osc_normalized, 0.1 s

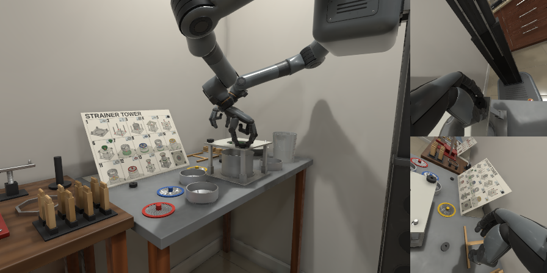R 626 -226 186, -1 -2 -100, 67 74 -2, 40, tips 16 18 123, 26 75 124, 6 75 125, -13 40 67. L 369 23 159, -1 0 -100, 86 50 -1, 21, tips 17 -28 123, 25 -67 125, 6 -65 124, -13 -41 58. Base. Camera -35 775 312, 60 -79 -15, -80 -61 0

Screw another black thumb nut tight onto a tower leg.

[0.000, 0.000, 0.000, 0.000, 0.000, 0.000, 0.15, 0.000, 0.000, 0.000, 0.000, 0.000, 0.000, 0.000, 0.000, 0.000, 0.000, 0.000, 0.000, 0.000, 0.000, 0.000, 0.011, 0.007, -0.312, 0.86, 0.000, 0.000, 0.000, 0.000, 0.000, 0.000, 0.000, 0.000, 0.000, 0.000, 0.000, 0.000, 0.000, 0.000, 0.000]
